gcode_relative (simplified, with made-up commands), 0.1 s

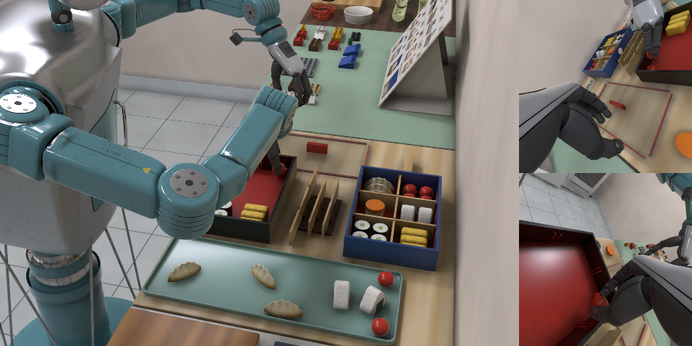R 507 40 864, 20 6 -98, -27 96 0, 10, tips 15 29 125, 15 64 126, 6 44 68. L 529 259 911, 0 0 -100, -77 64 0, 40, tips 15 -20 124, 21 -74 125, 4 -74 125. Base. Camera 550 -1079 1590, -6 83 -55, 100 6 -1

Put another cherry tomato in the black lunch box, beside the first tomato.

T1 G91 G1 X0.0 Y0.4 Z-3.4 A0.0 B0.0 C0.0 S0.0
T2 G91 G1 X0.0 Y0.0 Z0.0 A0.0 B0.0 C0.0 S39.8
